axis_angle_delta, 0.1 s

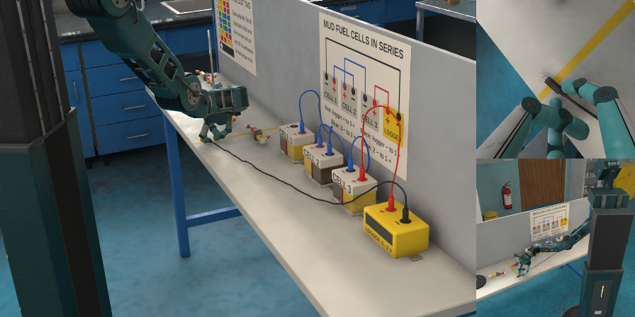R 118 569 26, -34 39 -85, 55 -65 -52, 27, tips 0 29 106, 16 9 152, -15 9 152. Base. Camera 603 -1206 743, -20 89 -40, 98 19 -7

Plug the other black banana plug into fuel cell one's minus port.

position: 0.0 0.0 -0.7; gripper: 2.6; thumb: 0.0 0.0 0.0; index: 0.0 0.0 -0.1; middle: 0.0 0.0 -0.1
